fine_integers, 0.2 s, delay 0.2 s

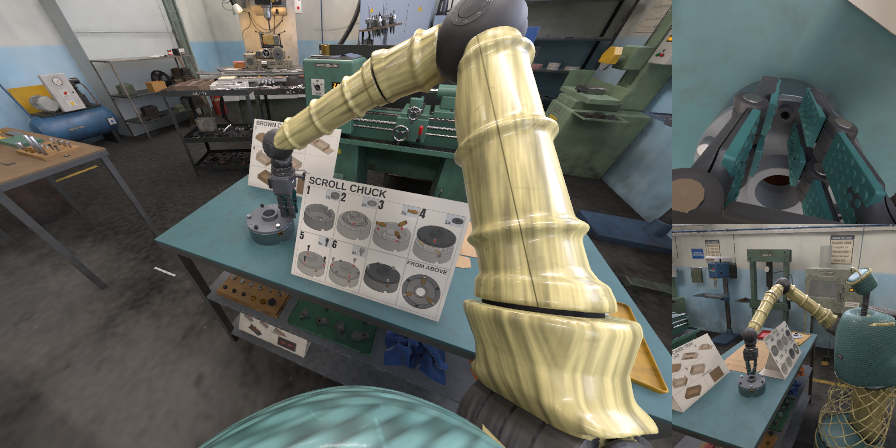R 776 -96 87, 0 0 -100, -89 46 0, 19. Base. Head -20 40. Camera 130 -30 555, 72 -27 -64, -35 -94 0
77616,-9647,8691,-16254,26868,7,1900,0,0,0,-3560,6994

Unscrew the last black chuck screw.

77592,-9588,8705,-13077,28538,57,701,-4,6,0,-3551,6992
